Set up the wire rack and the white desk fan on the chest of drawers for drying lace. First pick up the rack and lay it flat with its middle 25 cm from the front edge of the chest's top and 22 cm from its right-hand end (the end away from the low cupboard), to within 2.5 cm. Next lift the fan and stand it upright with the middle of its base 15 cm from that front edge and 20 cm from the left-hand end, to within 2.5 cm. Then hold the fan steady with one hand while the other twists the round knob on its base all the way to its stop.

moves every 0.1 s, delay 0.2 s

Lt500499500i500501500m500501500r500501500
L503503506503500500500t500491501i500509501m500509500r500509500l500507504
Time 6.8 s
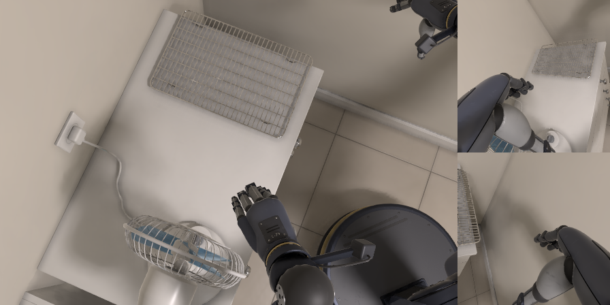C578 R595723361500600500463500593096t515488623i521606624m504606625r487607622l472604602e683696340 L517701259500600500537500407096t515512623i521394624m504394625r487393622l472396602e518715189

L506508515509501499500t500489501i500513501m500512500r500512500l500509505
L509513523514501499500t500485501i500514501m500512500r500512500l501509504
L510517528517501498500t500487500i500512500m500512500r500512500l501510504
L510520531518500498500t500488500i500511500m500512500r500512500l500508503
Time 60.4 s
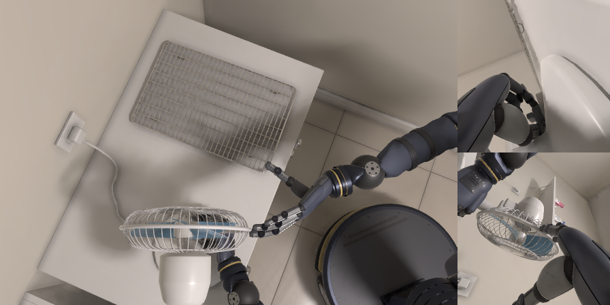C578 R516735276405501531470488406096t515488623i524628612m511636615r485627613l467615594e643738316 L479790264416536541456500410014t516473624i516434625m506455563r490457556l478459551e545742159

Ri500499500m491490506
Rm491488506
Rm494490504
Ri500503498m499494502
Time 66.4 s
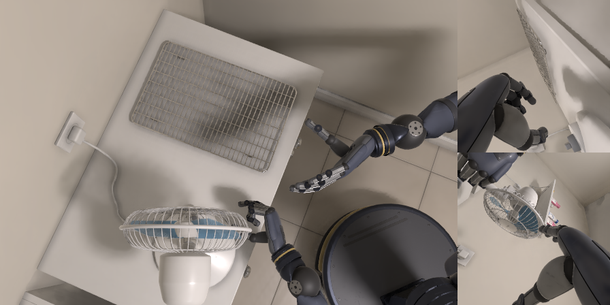C578 R537726297405492531469496405096t515488623i524626613m503631619r485627613l467615594e664732333 L505781268410532529469498405026t515482624i515425625m506457574r490460566l479461559e565758155

hold
hold
hold
hold
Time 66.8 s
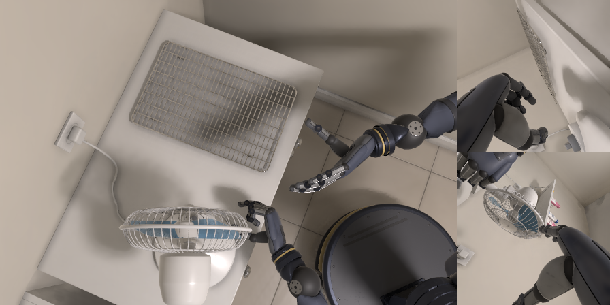C578 R537726297405492531469496405096t515488623i524626613m503631619r485627613l467615594e664732333 L505781268410532529469498405026t515482624i515425625m506457574r490460566l479461559e565758155

hold
hold
hold
hold
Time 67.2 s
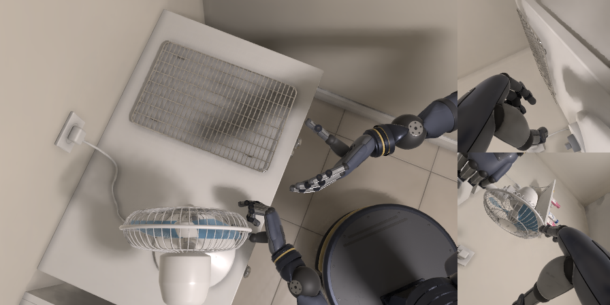C578 R537726297405492531469496405096t515488623i524626613m503631619r485627613l467615594e664732333 L505781268410532529469498405026t515482624i515425625m506457574r490460566l479461559e565758155

hold
hold
hold
hold
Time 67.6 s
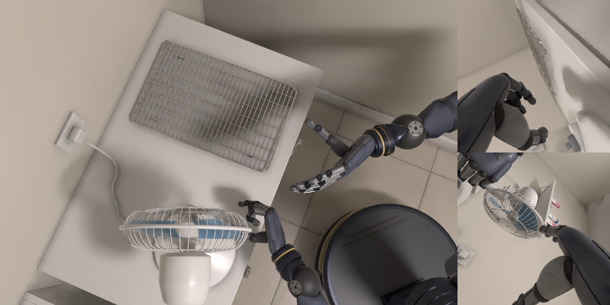C578 R537726297405492531469496405096t515488623i524626613m503631619r485627613l467615594e664732333 L505781268410532529469498405026t515482624i515425625m506457574r490460566l479461559e565758155

hold
hold
hold
hold
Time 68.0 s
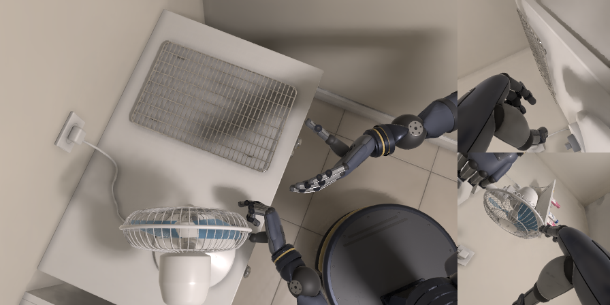C578 R537726297405492531469496405096t515488623i524626613m503631619r485627613l467615594e664732333 L505781268410532529469498405026t515482624i515425625m506457574r490460566l479461559e565758155

hold
hold
hold
hold
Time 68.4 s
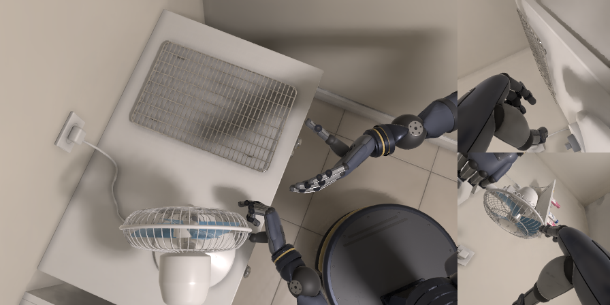C578 R537726297405492531469496405096t515488623i524626613m503631619r485627613l467615594e664732333 L505781268410532529469498405026t515482624i515425625m506457574r490460566l479461559e565758155

done
